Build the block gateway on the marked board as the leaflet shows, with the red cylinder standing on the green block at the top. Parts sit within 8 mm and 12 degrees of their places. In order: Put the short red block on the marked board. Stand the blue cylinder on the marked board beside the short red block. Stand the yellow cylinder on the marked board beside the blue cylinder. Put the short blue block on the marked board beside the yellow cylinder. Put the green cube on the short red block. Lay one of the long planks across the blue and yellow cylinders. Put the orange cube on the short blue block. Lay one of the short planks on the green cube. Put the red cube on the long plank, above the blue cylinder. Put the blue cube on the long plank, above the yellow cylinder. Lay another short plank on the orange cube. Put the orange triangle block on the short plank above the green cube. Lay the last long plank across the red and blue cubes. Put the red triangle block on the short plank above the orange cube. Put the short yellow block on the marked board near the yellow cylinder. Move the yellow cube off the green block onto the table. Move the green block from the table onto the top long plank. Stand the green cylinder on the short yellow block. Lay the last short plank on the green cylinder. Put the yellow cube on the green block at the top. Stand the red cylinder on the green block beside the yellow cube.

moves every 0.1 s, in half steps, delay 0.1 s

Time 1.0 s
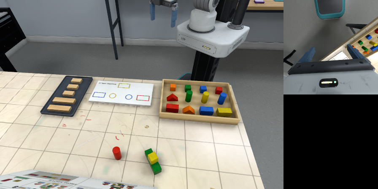C545 R520584449500600499571500429110e579477503

hold
B504500494
B512500480
B523499459
R496502499 B532499440
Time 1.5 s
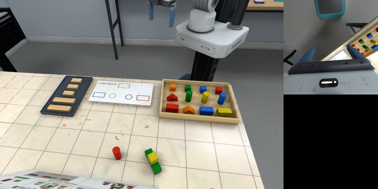C545 R517584448500600499569500428110e578477502

B537498426
R497500501 B536498420
R499500502 B531498425
B521497440
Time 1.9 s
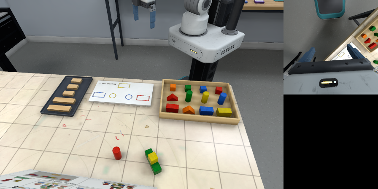C545 R496584450500600499558500419110e565477495

B510495467
R504498500 B509493498
B518493523
R495502496 B529494550
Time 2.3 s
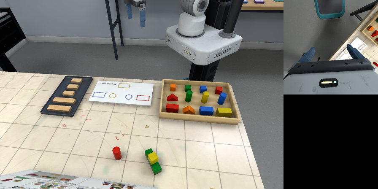C545 R489583453499600499552500414110e559477492

B535496576
R502500496 B537498594
B534500598
R502500496 B526501587
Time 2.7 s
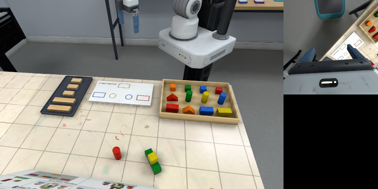C545 R481584437500600499560499420110e549477484

B514500567
R503496507
hold
R499500502
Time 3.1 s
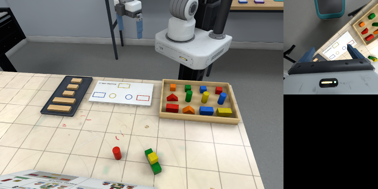C545 R484584425500600499569500427110e544477478

R498500503
hold
hold
hold
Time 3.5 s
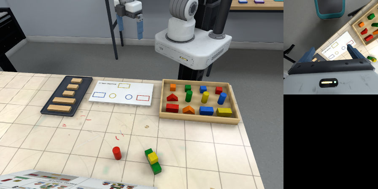C545 R484584424500600499570500428110e544477478

R510506487500506500460 B500500500
R518514473500512500460
R527524458500518500460
R534530448500524500460
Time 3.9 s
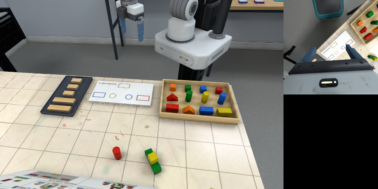C545 R487586421500600499566500424097e543477477

R543536437500528500460
R549540429500532500460
R551544423500534500463
R552546422498536499500
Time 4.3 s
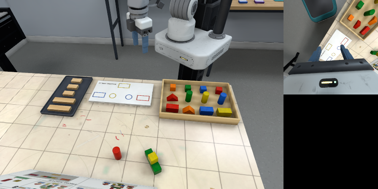C545 R495592409500600500551500414065e539478470

R552548422498536499500
R552548422498536499500
R551550420500534500500
R551552423500534500500
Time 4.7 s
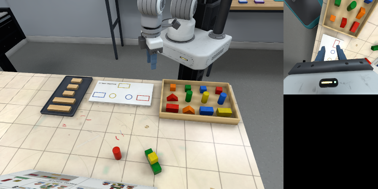C545 R507604391500600501524500403037e536481455

R551554423497534500500
R550554425497534500500
R545554431498532499500
R540554437498528499500
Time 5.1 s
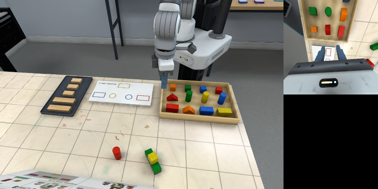C545 R518615375500600501500501400037e536488439

R533550450498522499500
R525544461500516500500
R515538474500512500500
R509530484
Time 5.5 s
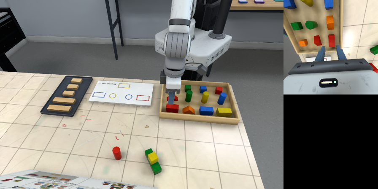C545 R524625366500600501485501401037e536495426

R505518494497502500500
hold
hold
hold
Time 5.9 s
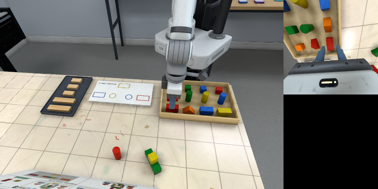C545 R525629364500600500483500402037e537498422

R503506502
R505516504500502500500
R505524504
R502528501
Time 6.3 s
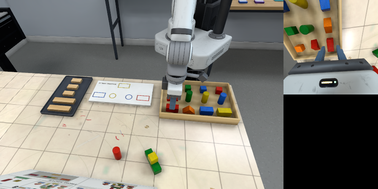C545 R526631365500600500482500402037e537498422

R500528500
R500524500
R500516500
R500512503
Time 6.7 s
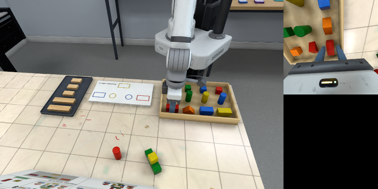C545 R526636365500600500482500402037e536501418

R500506500
hold
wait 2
R500498500500500500463
hold
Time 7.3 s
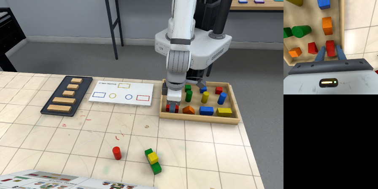C545 R526638365500600500482500402037e536502417

R500500500
hold
hold
hold
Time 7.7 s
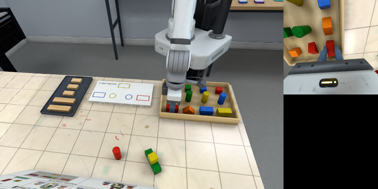C545 R526637365500600500482500402024e536502417

R500490500
R500472500
R490454507
R474444518
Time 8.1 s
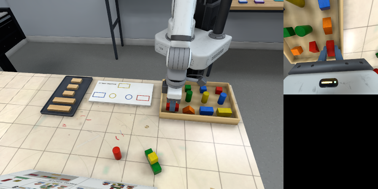C545 R526634365500600500482500402024e536500419

R450448530500498500500
R426460544
R413478552501498498500
R412496553501496498500
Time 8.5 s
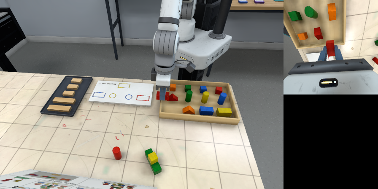C545 R516625370500600499483499401024e533494428

R422512546
R435524539
R454532528500498503500
R473534515
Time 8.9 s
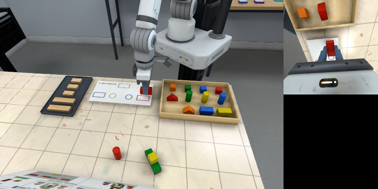C545 R498627381501600500485500401024e524494432

R490526507
R498512503
hold
hold
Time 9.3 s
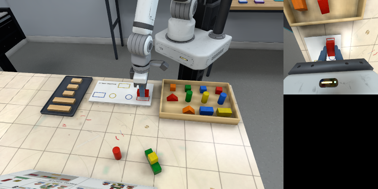C545 R496632383500600500485500401024e521496430

R498510499
R497520498
R497524498
R498518499
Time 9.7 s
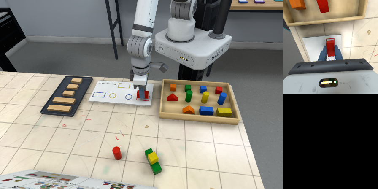C545 R495634382500600500485500401024e520497429

R500510500
R500506500
hold
hold
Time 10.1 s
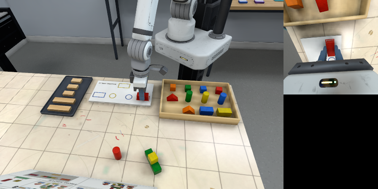C545 R495636382500600500485500401024e519499427

R502502501501500498521
hold
hold
hold
hold
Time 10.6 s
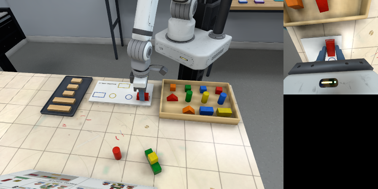C545 R495637382500600500485500401035e519499427

hold
R500496500
R500480500
R502462501
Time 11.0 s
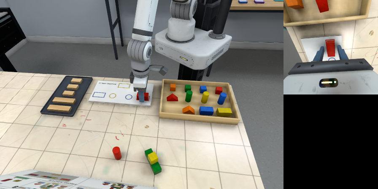C545 R495637382500600500485500401045e519499427

R514446498
R534438495
R564444491
R590456491
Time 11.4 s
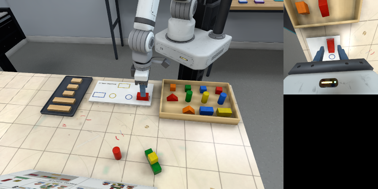C545 R498626382500600500485500401045e524494433

R607468488500500500500
R611474489
R614480489
R614486486
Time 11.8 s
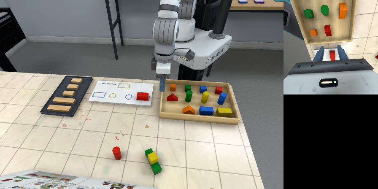C545 R519619380500600500485500401045e536488437

R614490486
R614492486
R614496486
R614500486500500500500
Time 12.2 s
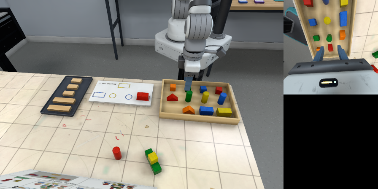C545 R543616377500600500485500401045e546487438

R610506488
R602510488
R587516488
R571520489
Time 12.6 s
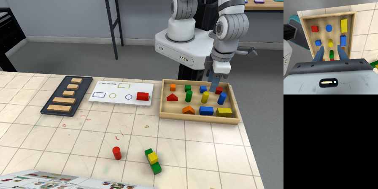C545 R566617375499600500485500401045e556488436

R548526494
R530526497
R514518498
hold
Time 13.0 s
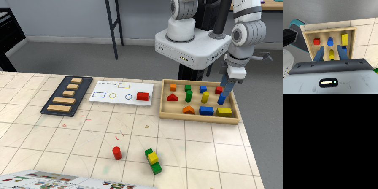C545 R577622373499600501485500401045e562492431

hold
hold
hold
R500518503
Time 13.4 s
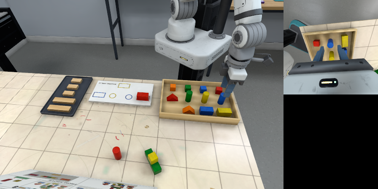C545 R578623373500600500485500401045e562492431

R502536504
R503544502
R502538501
R500528500
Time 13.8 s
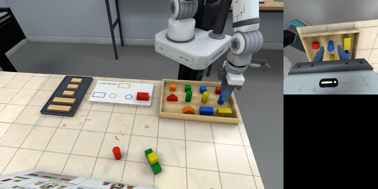C545 R578630373500600500485500401045e564495427

R500518500
R500508500
R500502500
hold
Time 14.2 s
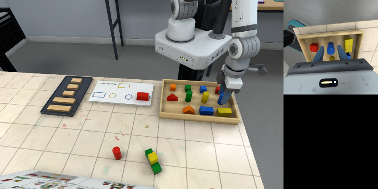C545 R578633373500600500485500401045e564497424

hold
R500500500500502500460
R500500500500502500460
R500500500500500500460
R500500500500498500461
hold
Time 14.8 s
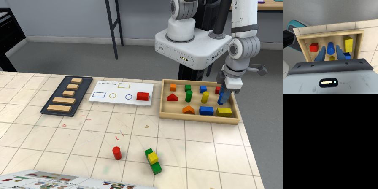C545 R578633373500600500484500401034e564497424

hold
hold
hold
R500490500
R500472500
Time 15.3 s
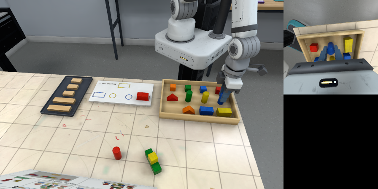C545 R578633373500600500485500401023e564497424

R494452501
R489436502
R466432505
R436438509
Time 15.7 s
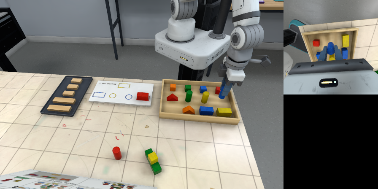C545 R576622374500600500485500401023e562493430

R409454511
R396468514
R392480513
R391486515
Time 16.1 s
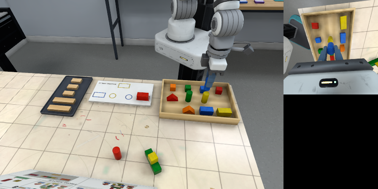C545 R557613376501600500485500401023e553487439

R389492514
R389498514
R386504514
R386506514
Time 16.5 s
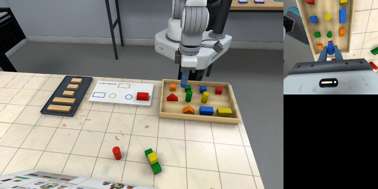C545 R534612379500600500485500401023e544485442

R389510514
R390514512
R390518512
R389520514500500500500
